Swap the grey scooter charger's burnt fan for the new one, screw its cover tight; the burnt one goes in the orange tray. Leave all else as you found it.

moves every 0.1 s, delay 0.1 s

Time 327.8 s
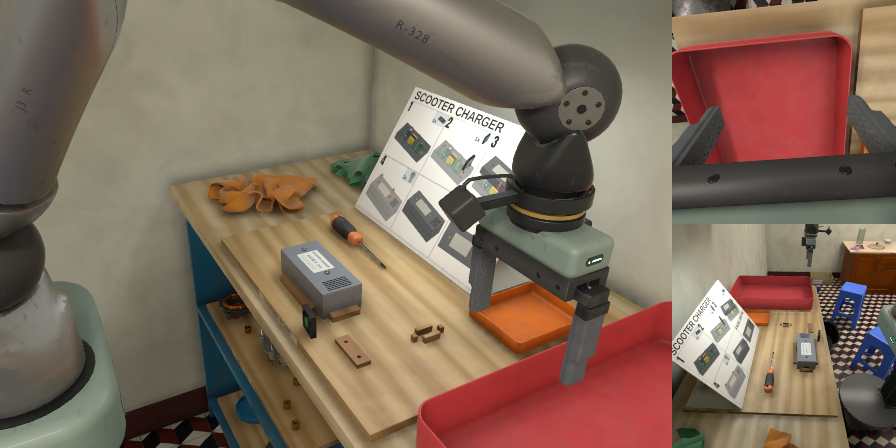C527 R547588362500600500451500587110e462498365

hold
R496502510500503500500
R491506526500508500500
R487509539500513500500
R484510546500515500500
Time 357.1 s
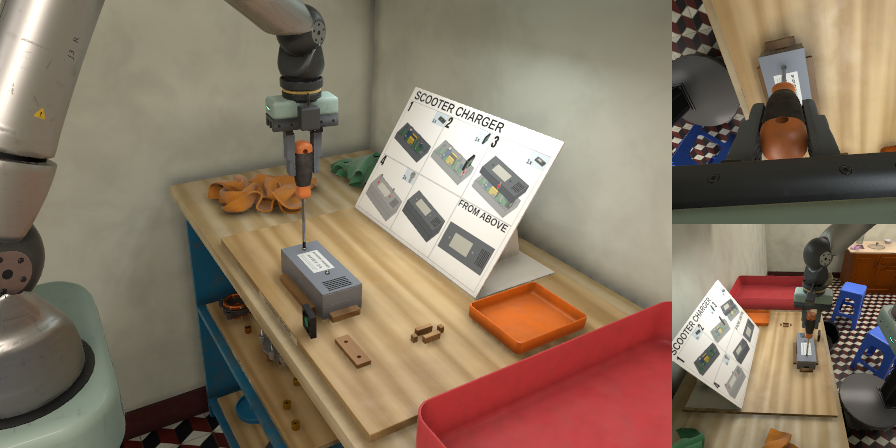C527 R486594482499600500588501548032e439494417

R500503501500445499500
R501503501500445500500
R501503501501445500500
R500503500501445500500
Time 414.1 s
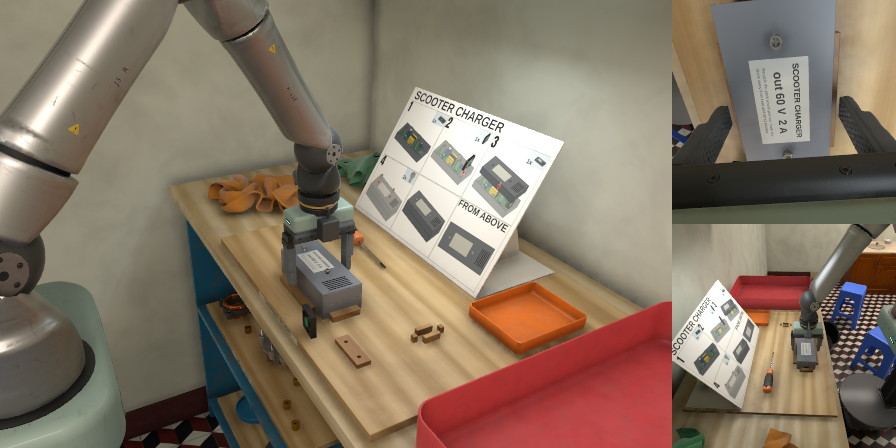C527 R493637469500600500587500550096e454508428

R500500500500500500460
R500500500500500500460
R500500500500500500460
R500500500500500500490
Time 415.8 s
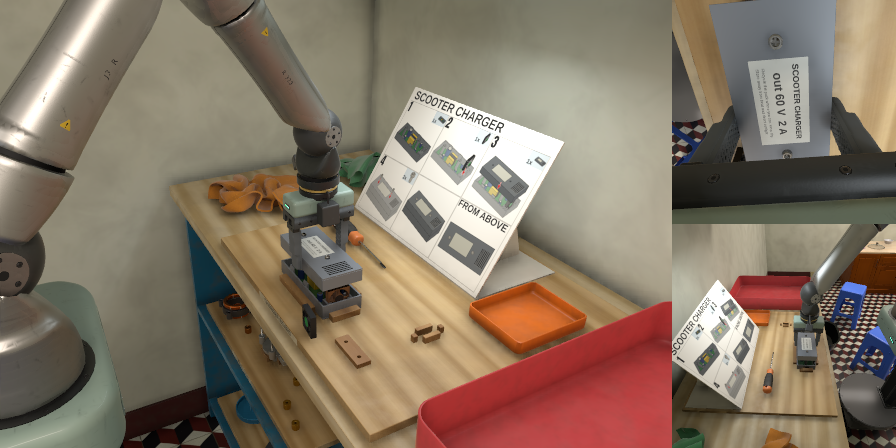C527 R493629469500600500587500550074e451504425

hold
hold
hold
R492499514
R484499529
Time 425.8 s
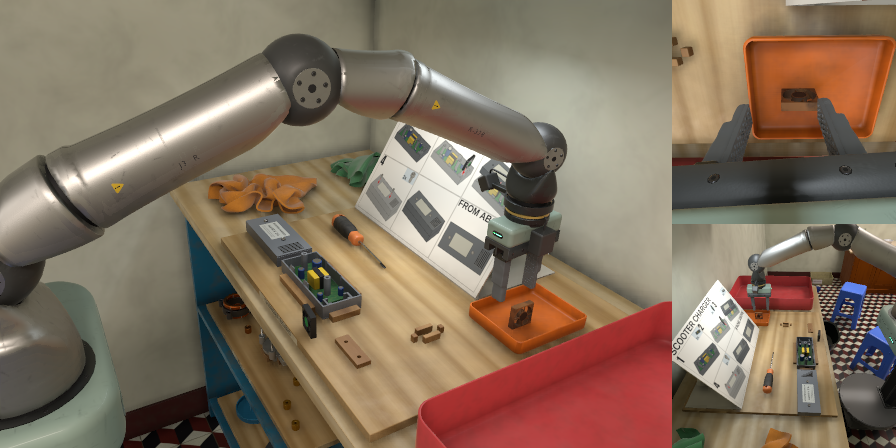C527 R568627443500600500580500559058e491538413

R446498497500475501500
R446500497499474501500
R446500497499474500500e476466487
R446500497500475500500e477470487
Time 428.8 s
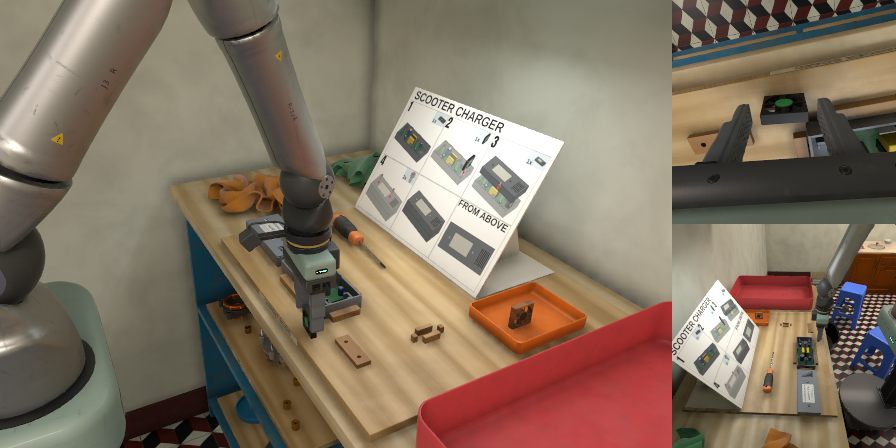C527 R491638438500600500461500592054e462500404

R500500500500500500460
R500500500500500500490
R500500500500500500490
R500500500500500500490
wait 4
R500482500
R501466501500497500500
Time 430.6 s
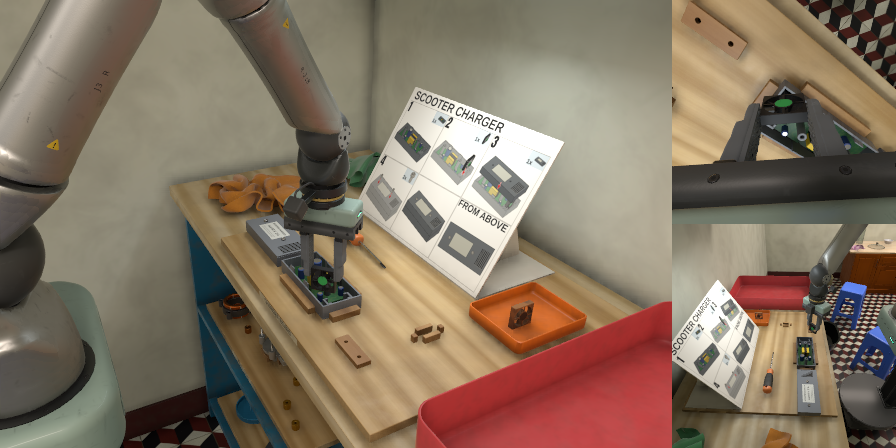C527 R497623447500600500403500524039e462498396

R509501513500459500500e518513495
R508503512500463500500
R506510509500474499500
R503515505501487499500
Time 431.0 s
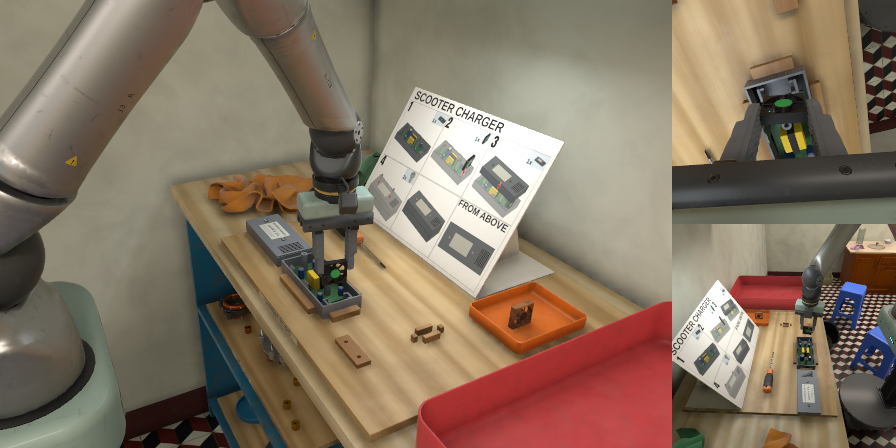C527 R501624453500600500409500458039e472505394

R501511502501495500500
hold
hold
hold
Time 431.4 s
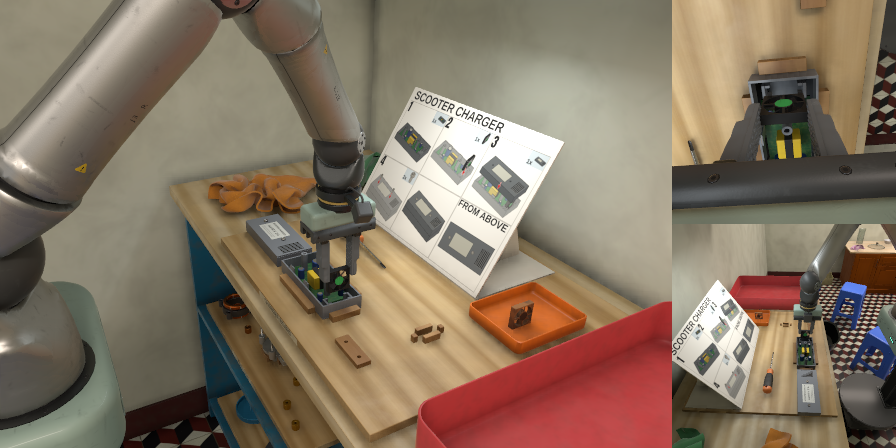C527 R502628454500600500413500451039e474507394

R500504499502500505500
R500507498504500509500
R501508498505500508500
R500507499504500505500
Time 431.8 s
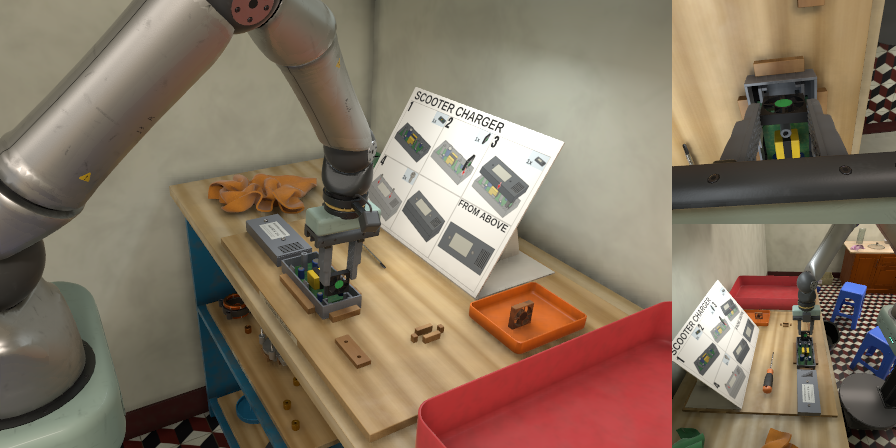C527 R502630454492600504413495451039e477510391

R501506500502500503500
R501505500
R501503500
R502502499
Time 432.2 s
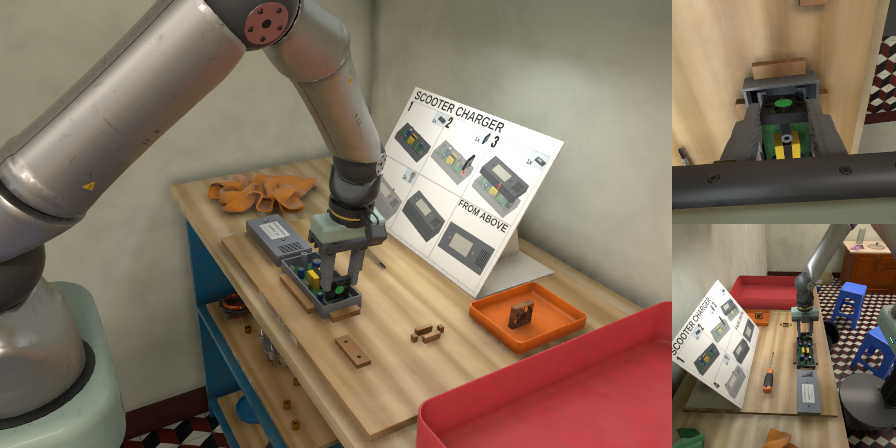C527 R502632454488599507413493451039e481513389

R503502499
R502502499499500499500
R500501500498500497500
R499502501497500495500
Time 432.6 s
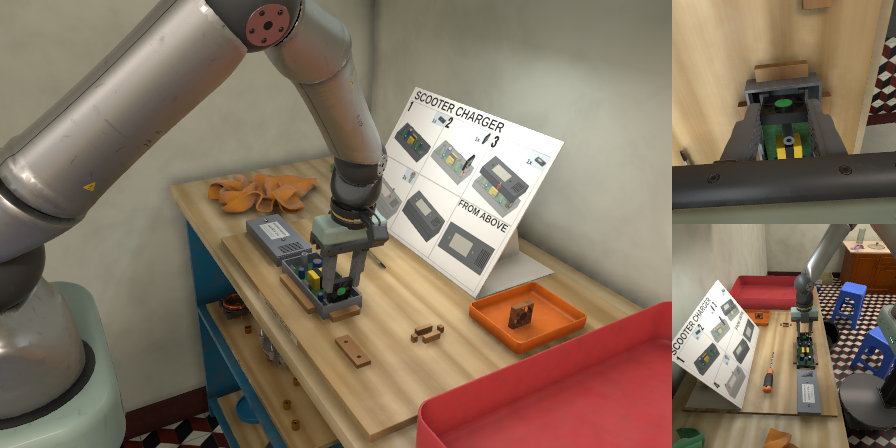C527 R503633453489599506413493451039e481514389

R498503501496500493500
R498503501495500493500
R498503501496500495500
R499504501498500497500
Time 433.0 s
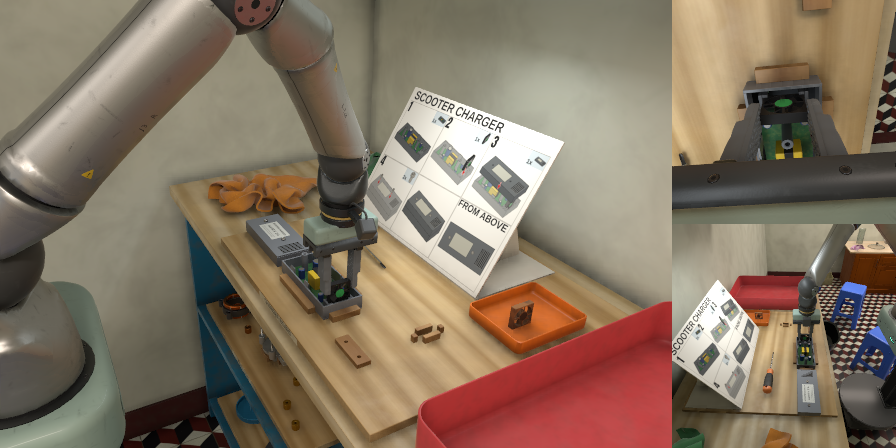C527 R502634454499600500413499451039e477511397

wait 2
R500500500
hold
R500501500
R500503500
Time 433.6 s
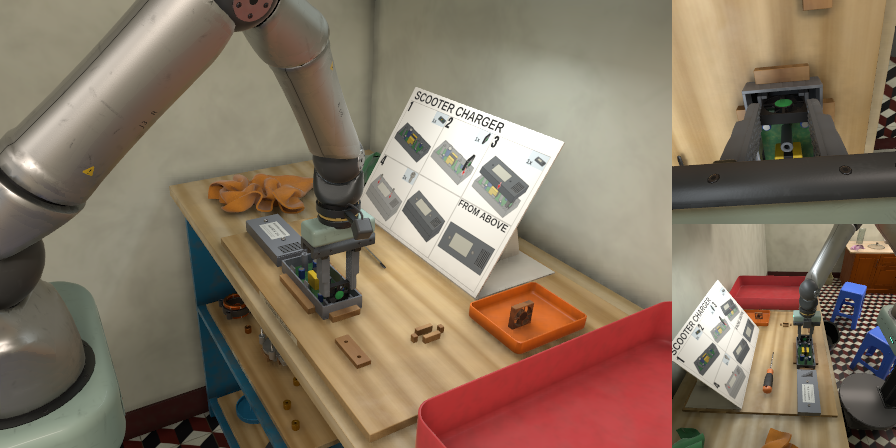C527 R502635454500600499413500451039e477511398

R500506500
R500506500
R500505500
hold
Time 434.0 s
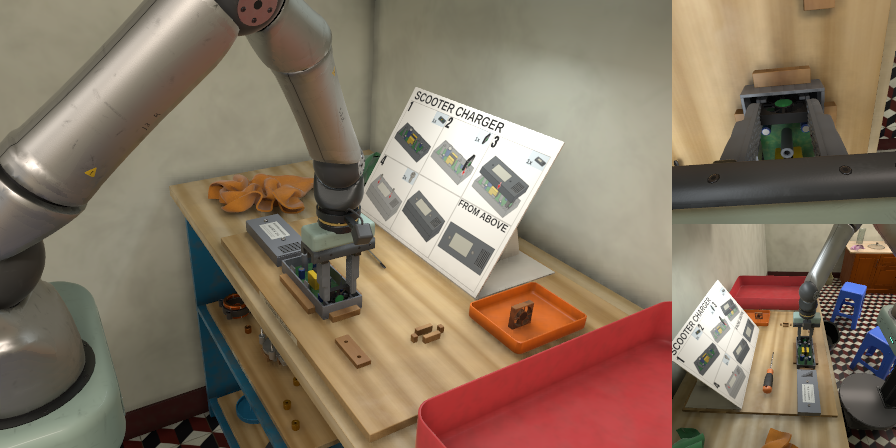C527 R502637454500600499413500451039e477512399

hold
R499502500500500500517
R499499500
R500490501
R500481500
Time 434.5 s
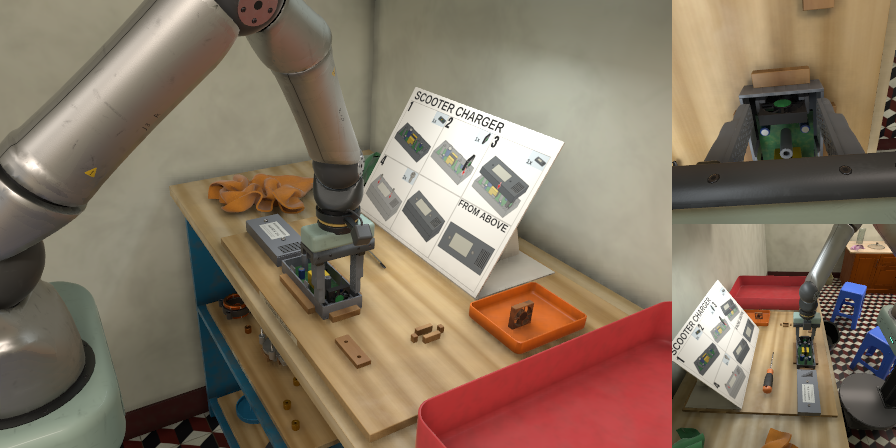C527 R502637454500600499413500451056e477512399

R500479500501500500500
R500483500
R500490500
R500497500
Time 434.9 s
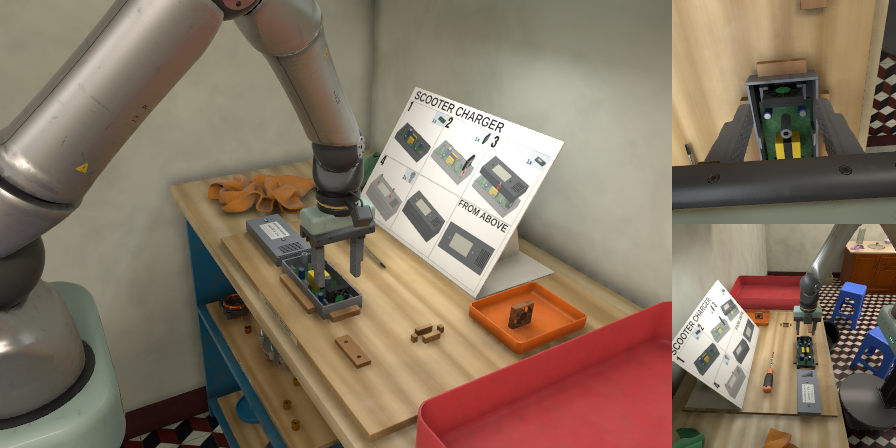C527 R502629454500600500413500451056e474507395

hold
hold
R494495512500500500540
R487491525
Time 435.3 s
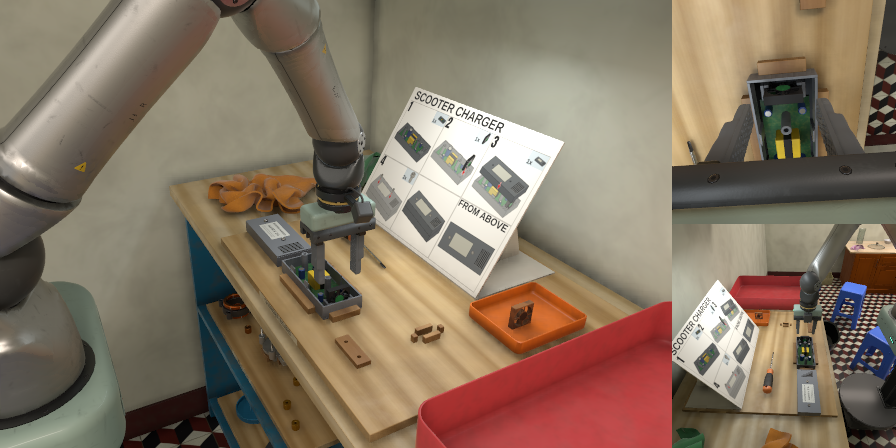C527 R501627456500600500413500451073e473507396

R480494537
R476498543
R475500547
R475500547e499511530
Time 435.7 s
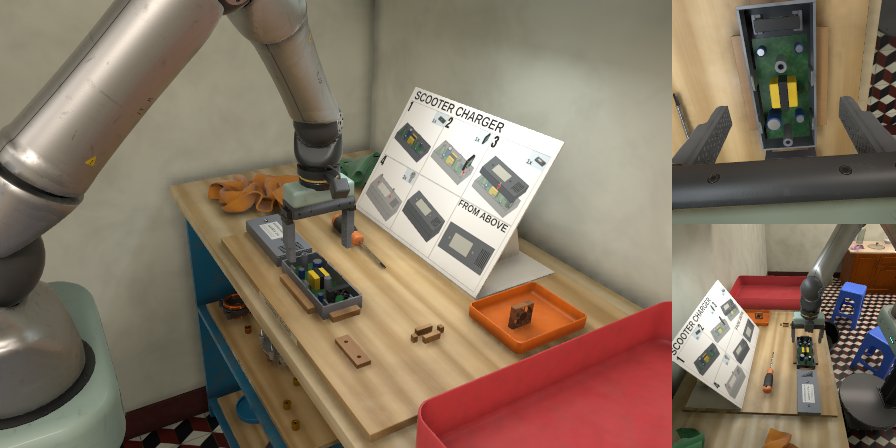C527 R491626474500600500413500451096e471509408

R474500547
R474501547
R475501547
R476500545
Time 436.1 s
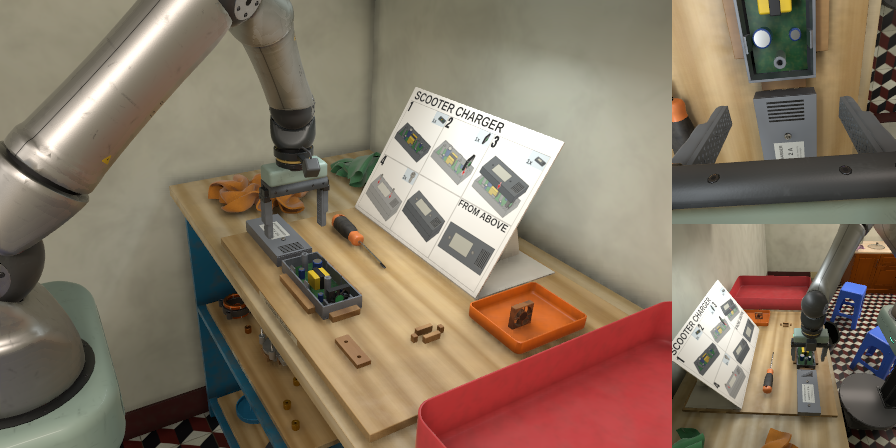C527 R479626495500600500413500451096e468514422

R477503542
R480507537
R488515522
R496521508
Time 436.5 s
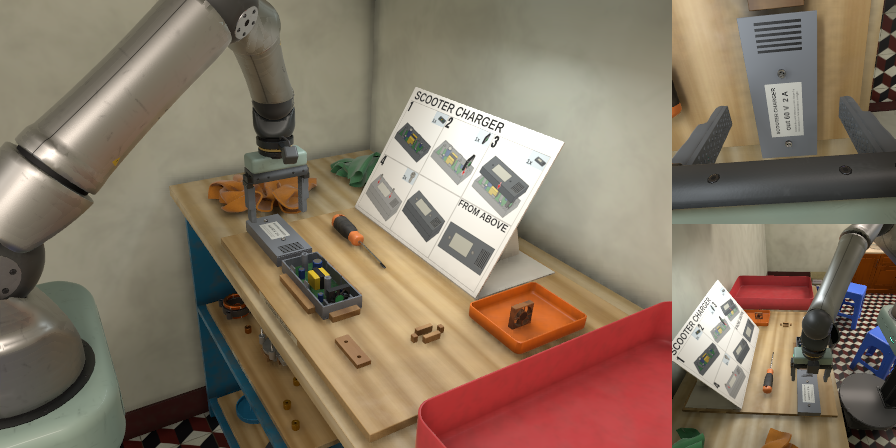C527 R470628509500600500413500451096e466520432

R500515501
hold
hold
R500500500
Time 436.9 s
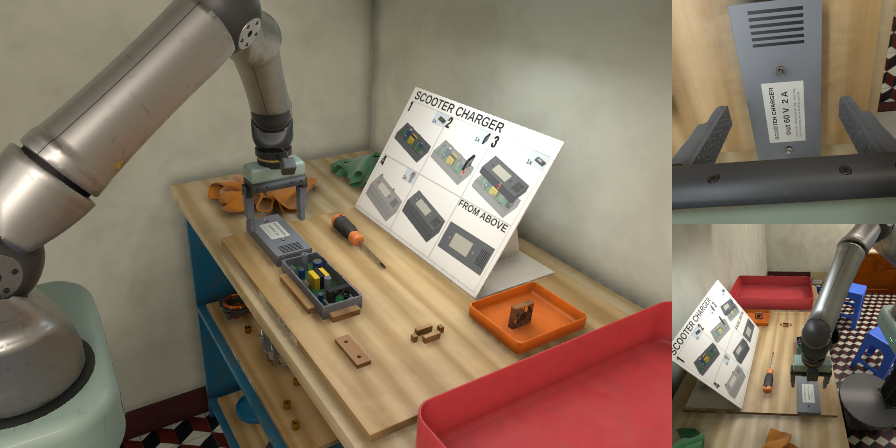C527 R470633510500600500413500451096e466523436

R500502500
R500511500
R501521499
R501524500
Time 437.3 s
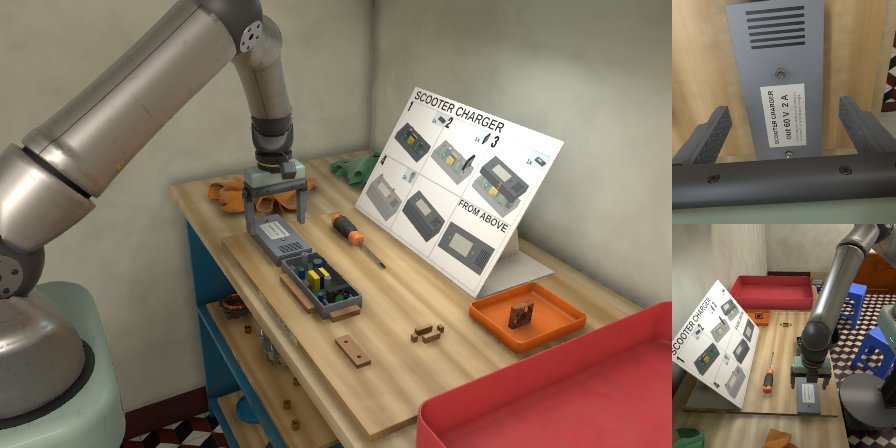C527 R470638510500600500413500451096e466526437

R500520500
R500511500
R500504500
hold
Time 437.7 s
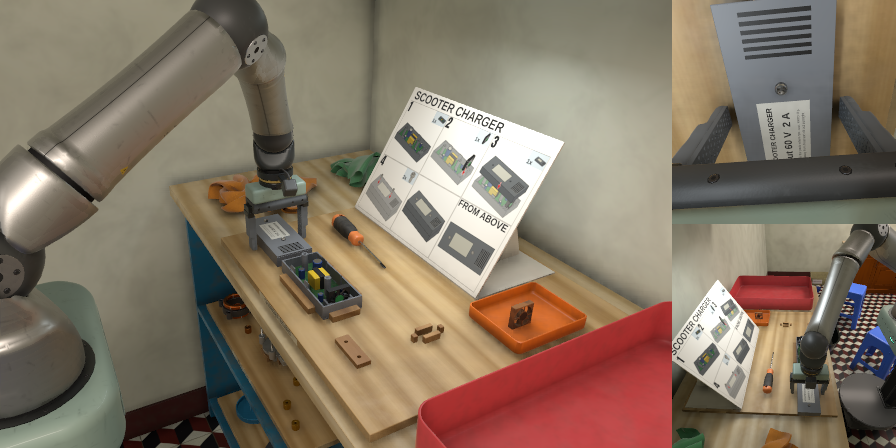C527 R470644510500600500413500451096e467529439

R499500500500500500460
R499499500500500500460
R500499500500500500460
R500500500500500500490
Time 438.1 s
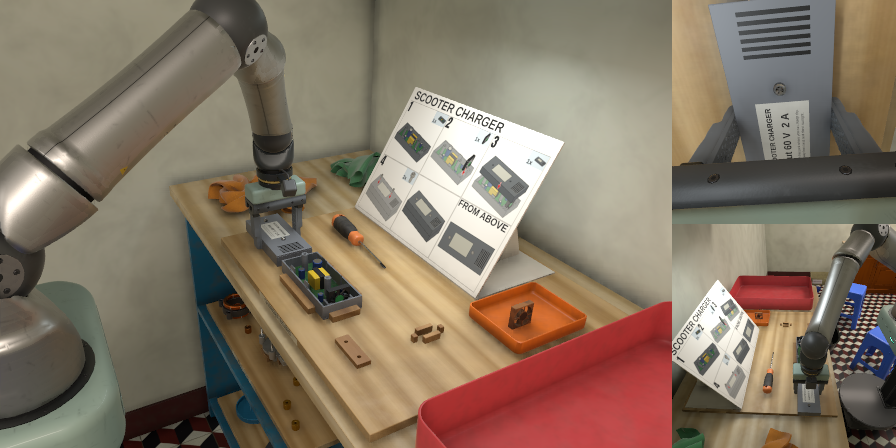C527 R470644510500600500413500451074e467529439

R500500500500500500490
R500500500500500500490
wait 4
R500483500e501493493
R501466498
R506461489
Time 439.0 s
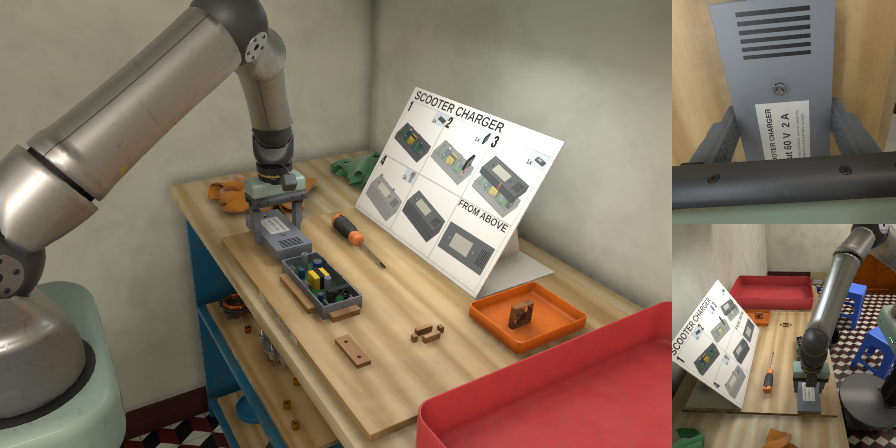C527 R470639510500600500413500451074e467528438

R511467479
R518480467
R523493458
R525499455
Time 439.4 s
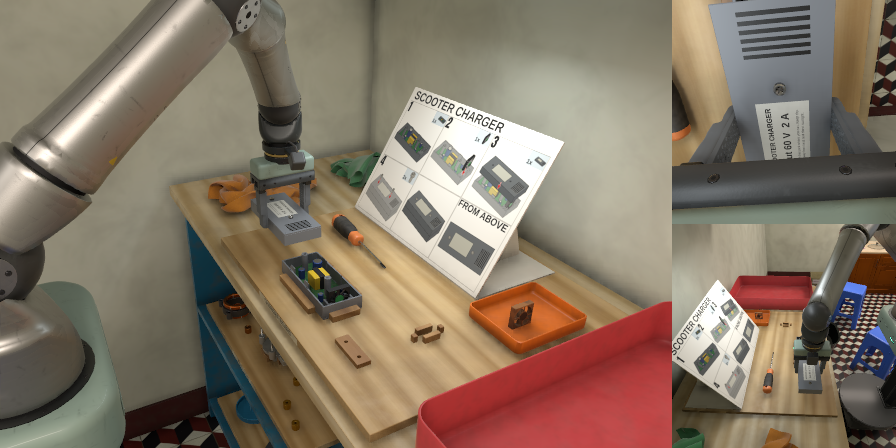C527 R478627496500600500413500451074e468515423

R524500455
R524500455
R524500456
R520502463
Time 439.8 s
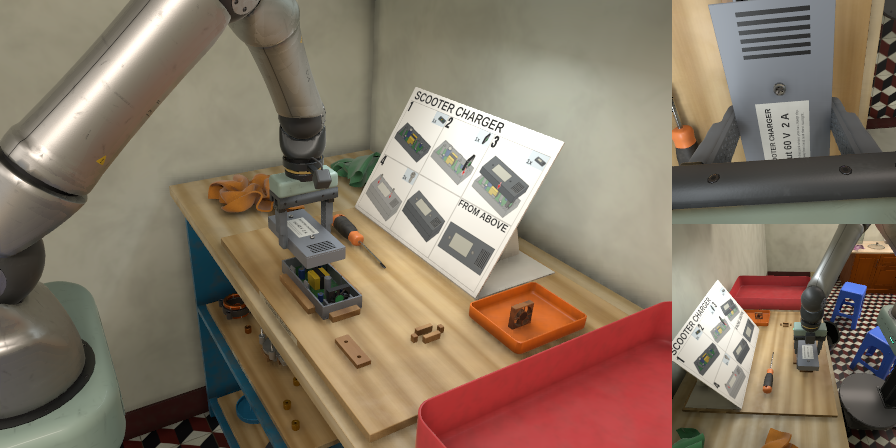C527 R488627479500600500413500451074e470511413

R515505472
R509510485e508504491
R504514494
R501510499
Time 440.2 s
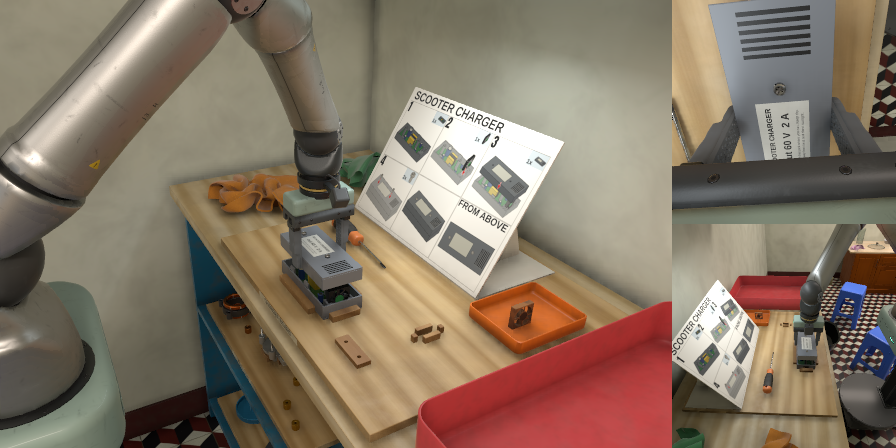C527 R494631469500600500413500451074e474511405

hold
R499500500
hold
R500500500500499500500
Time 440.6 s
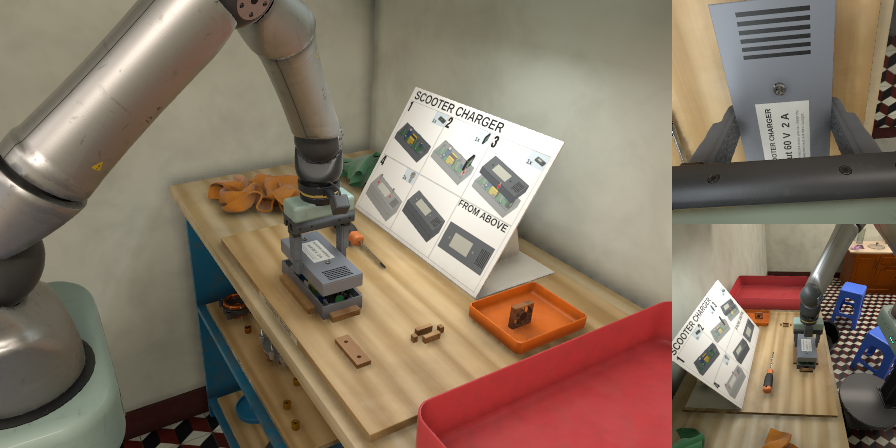C527 R494632469500600500413500451074e474511406

R500502500
R500504500
R500506500
R500507500
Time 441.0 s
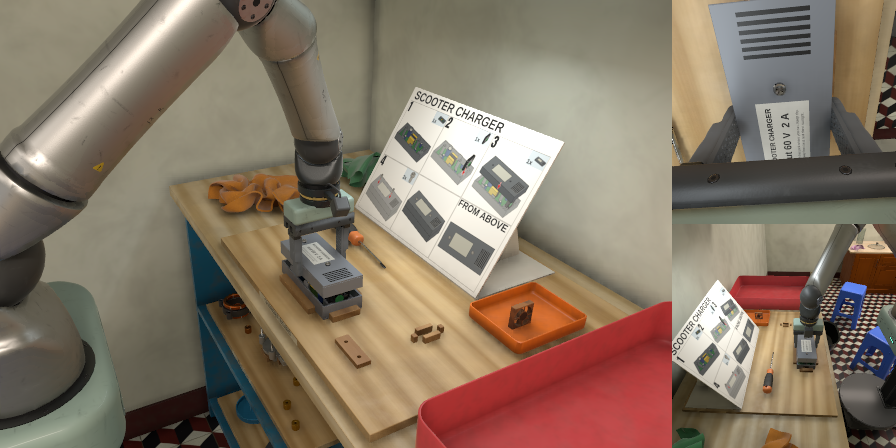C527 R494634469500600500413500450074e475512406

R500507500
R500507500
R500506500
R500505500
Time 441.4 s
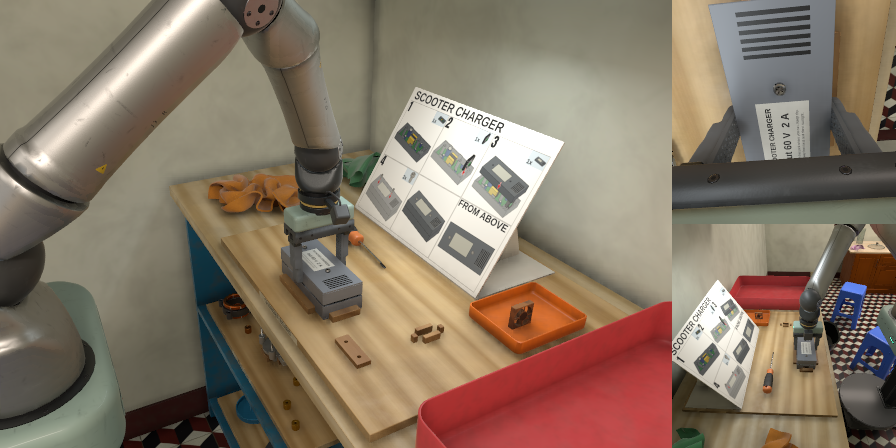C527 R494637469500600500413500450074e476513407

R500503500
hold
hold
R500501500500500500523
R500498500
